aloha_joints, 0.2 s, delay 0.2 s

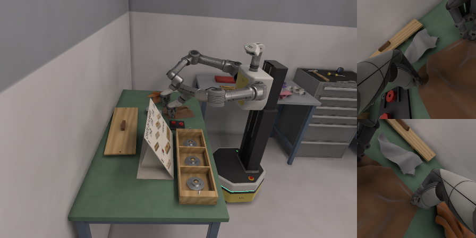R joints 90 47 -92 86 -112 48 -125, 703 -78 17, 0 0 -100, 96 27 0, 0, tips 17 42 135, 18 56 136, 7 48 68, -11 45 61. L joints 85 49 -84 97 -123 68 -100, 662 100 17, 0 0 -100, -100 -6 0, 0, tips 17 -43 135, 19 -52 135, 7 -48 68, -11 -47 60. Torso joints 609. Base. Camera 814 1566 866, -12 -85 -51, -99 10 7
[1.492, 0.851, -1.463, 1.698, -2.154, 1.181, -1.753, 0.00, 0.017, -0.043, 0.135, 0.019, -0.052, 0.135, 0.007, -0.048, 0.068, -0.011, -0.047, 0.060, 1.564, 0.820, -1.601, 1.503, -1.949, 0.835, -2.178, 0.00, 0.017, 0.042, 0.135, 0.018, 0.056, 0.136, 0.007, 0.048, 0.068, -0.011, 0.045, 0.061, 0.609, 0.000, 0.000, 0.000]

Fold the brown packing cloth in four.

[1.499, 0.857, -1.460, 1.711, -2.149, 1.190, -1.750, 0.00, 0.021, -0.075, 0.121, 0.024, -0.024, 0.120, 0.007, -0.048, 0.068, -0.011, -0.047, 0.060, 1.572, 0.827, -1.599, 1.516, -1.947, 0.843, -2.173, 0.00, 0.021, 0.074, 0.120, 0.024, 0.025, 0.120, 0.007, 0.048, 0.068, -0.011, 0.047, 0.060, 0.609, 0.000, 0.000, 0.000]
